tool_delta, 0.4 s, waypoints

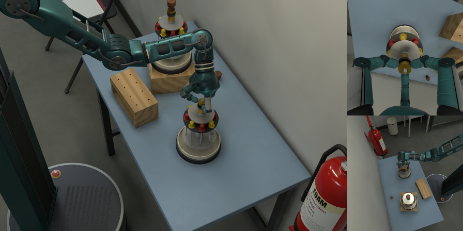R 110 1258 1037, -1 100 1, -22 -1 97, 29, tips 0 -24 135, 19 11 135, -19 11 135. Base. Camera 1503, 1 79 62, 100 -1 0

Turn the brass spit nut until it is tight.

R501500500501499400495t500505502i498498502m502498502 B500500500
